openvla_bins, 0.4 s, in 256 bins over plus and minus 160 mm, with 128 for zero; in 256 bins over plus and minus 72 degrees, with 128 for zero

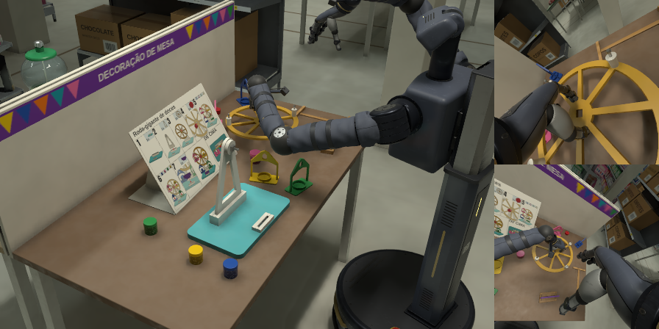R 263 -411 1780, 1 88 48, -70 -34 63, 96, tips 15 -12 123, 21 106 124, 4 106 125, -13 107 122, -28 104 102. L 59 -181 2082, -2 83 55, -12 55 -83, 59, tips 16 -11 125, 20 -83 125, 10 -86 125, -11 -43 57, -22 -41 51. Base. Camera 1049, 0 -84 -54

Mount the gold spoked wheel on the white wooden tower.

128 128 128 128 128 128 255 128 128 128 128 128 128 128 128 128 128 128 128 128 128 128 138 104 58 134 129 141 119 127 138 132 128 123 129 127 124 130 128 128 128 128 127 128 128 128 128
